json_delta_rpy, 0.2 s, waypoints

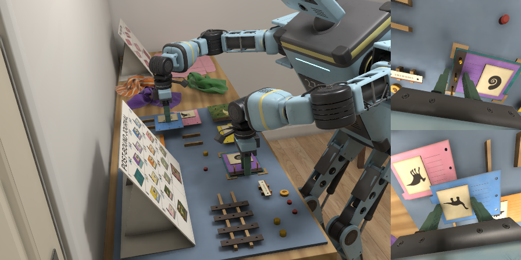R 560 -395 69, 1 1 -100, 31 95 1, 67. L 477 63 29, 0 1 -100, -30 -95 -1, 32. Base. Camera 1072 1084 763, -35 -83 -44, -90 43 -9

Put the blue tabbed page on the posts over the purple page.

{"right": {"position": {"x": -19.2, "y": 48.0, "z": 0.2}, "rotation": {"roll": 0.3, "pitch": 0.1, "yaw": 0.0}, "grip": 0.53}, "left": {"position": {"x": 0.3, "y": 0.5, "z": 17.4}, "rotation": {"roll": 0.0, "pitch": -0.2, "yaw": 0.0}}, "base": {"forward": -0.1, "left": 0.1, "turn_left": 0.0}}
